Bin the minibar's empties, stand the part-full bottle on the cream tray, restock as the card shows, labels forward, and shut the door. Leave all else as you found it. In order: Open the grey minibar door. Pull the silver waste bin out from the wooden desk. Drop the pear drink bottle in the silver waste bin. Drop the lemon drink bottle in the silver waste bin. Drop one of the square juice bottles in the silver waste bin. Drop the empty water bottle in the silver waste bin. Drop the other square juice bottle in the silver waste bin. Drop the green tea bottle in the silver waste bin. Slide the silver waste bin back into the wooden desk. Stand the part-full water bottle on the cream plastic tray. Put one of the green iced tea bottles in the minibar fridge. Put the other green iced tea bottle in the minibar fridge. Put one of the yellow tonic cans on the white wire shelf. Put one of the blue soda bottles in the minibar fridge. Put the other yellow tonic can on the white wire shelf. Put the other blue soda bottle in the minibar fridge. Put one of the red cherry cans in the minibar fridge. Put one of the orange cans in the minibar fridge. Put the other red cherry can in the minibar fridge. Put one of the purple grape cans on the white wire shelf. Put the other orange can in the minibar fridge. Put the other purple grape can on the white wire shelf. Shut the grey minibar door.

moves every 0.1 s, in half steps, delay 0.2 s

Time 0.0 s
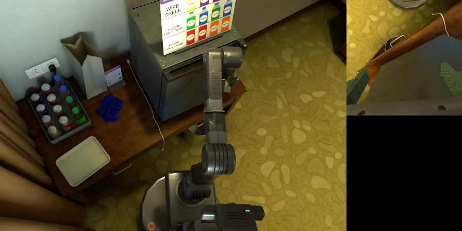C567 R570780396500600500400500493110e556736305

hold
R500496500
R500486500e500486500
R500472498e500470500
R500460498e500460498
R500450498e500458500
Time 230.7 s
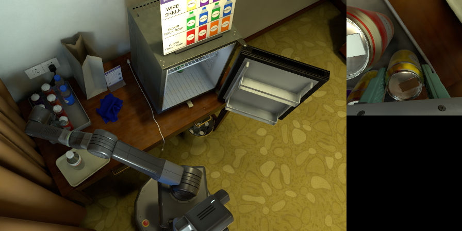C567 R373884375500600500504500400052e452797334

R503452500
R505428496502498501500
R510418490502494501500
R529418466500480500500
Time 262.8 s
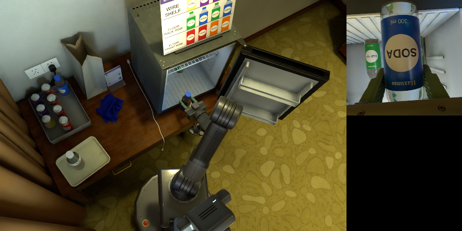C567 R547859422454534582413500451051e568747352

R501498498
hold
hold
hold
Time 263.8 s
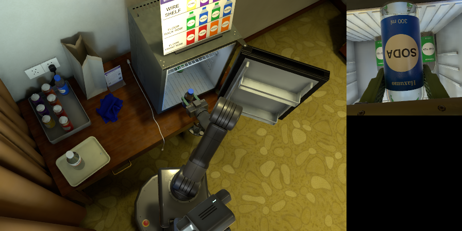C567 R548859425457534583411500454051e568748352

R448498593
R445498601
R447498599
R451498590
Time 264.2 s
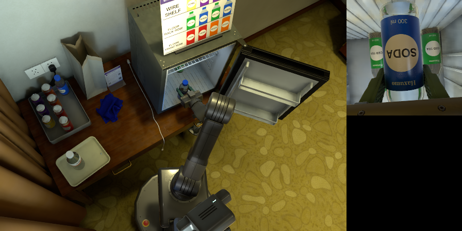C567 R538859443457534583411500454051e561751362

R457498582
R461498573
R465498566
R469498557
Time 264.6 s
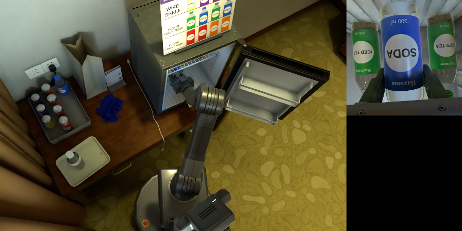C567 R528860463457534583411500454051e555756371

R475502546
R485506528
R496510509
R501506498
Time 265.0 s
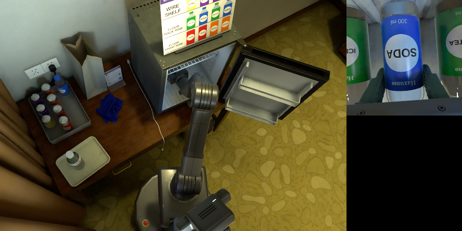C567 R522861475457534583411500454051e551760376

hold
hold
hold
hold
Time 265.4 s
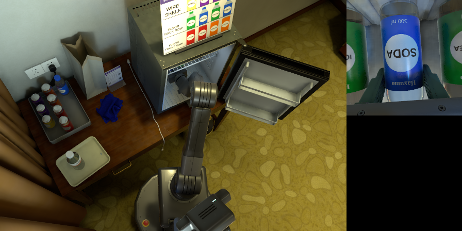C567 R522862475457534583411500454051e551761377

hold
hold
R501496498
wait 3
R500498497500500500514
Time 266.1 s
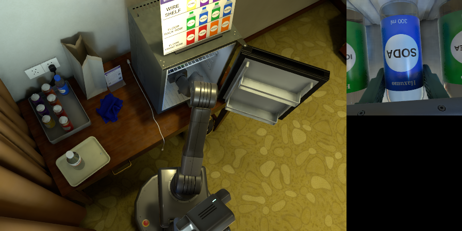C567 R522862475457534583411500454051e551761377

hold
hold
hold
hold
hold
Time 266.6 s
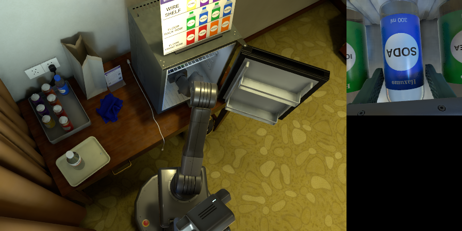C567 R522862475457534583411500454065e551761377

hold
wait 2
R513498475
R527498448
R540496423
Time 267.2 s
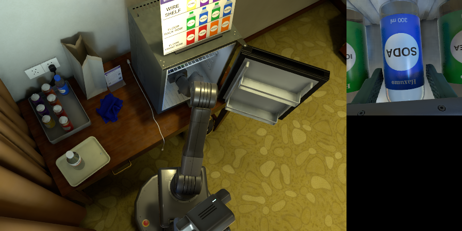C567 R522862475457534583411500454065e552760376

R545498409
R549498400
R551498397
R552498395
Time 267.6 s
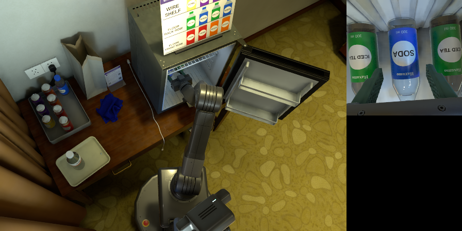C567 R531862457457534583411500454065e558755368

R550498395
R539498397494496498500
R521492397489492495500
R484484398478482487500
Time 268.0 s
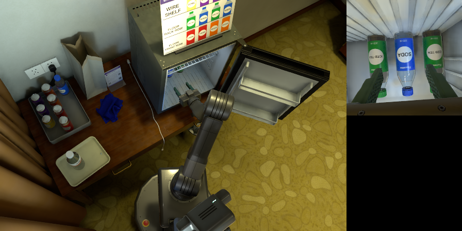C567 R542862435457535583411500454065e566750358

R449478403465472477500
R434474416461470472500
R435474432465474473500
R440474443471476472500
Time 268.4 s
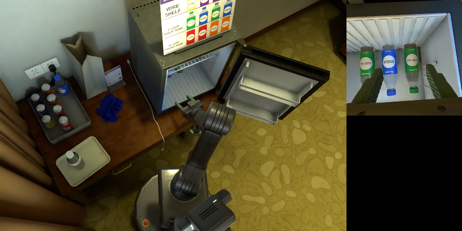C567 R537858414450555567419499441065e553738334

R438474446472474470500
R432472444472474470500
R425472440475474470500
R410470436478472469500
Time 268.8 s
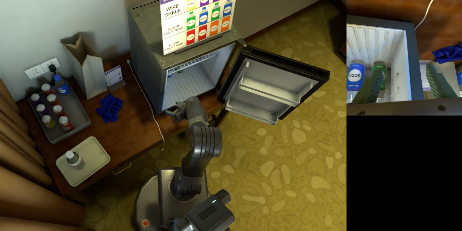C567 R523853401454578543432500426065e545735314

R396468439481470472500
R383470447487472481500
R376474456493476490500
R369480466498478499500
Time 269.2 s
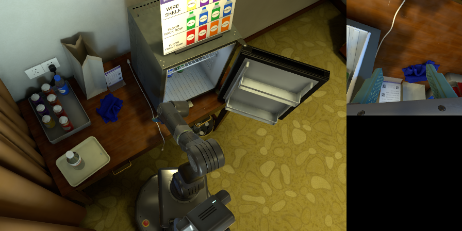C567 R502846388465591521450501414065e546735306

R366482474501480508500
R363486482504484515500
R362488488506486519500
R359488491507488522500
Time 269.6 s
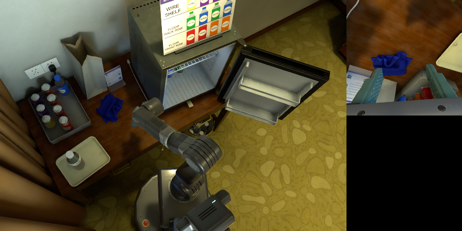C567 R474842381463591515464501407065e540735311

R360488494505492523500
R361492495504498522500
R362496498504502518500
R362500500504510515500
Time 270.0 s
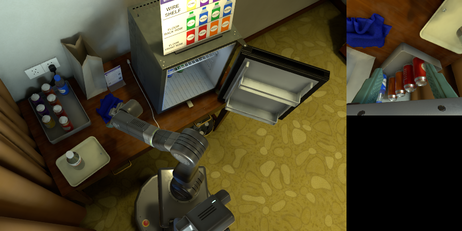C567 R443839378449584516471501404065e527737317

R367504501502518511500
R377506504503526507500
R385510507500532503500
R385516509498542499500
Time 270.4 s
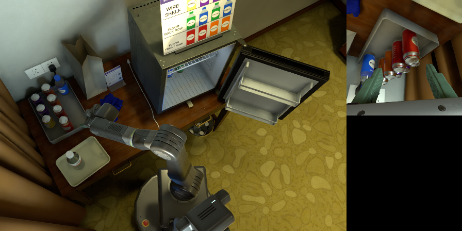C567 R414839378444580523462500408065e508742321

R385520514496554495500
R381524516492562494500
R382528514490566493500
R394544511490560493500
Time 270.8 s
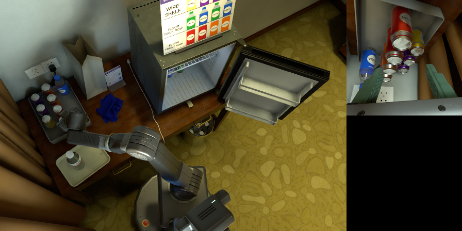C567 R388843379458582539433501426065e484755322

R413560512492550497500
R446578513496532499500
R475590511497514500500
R493578510
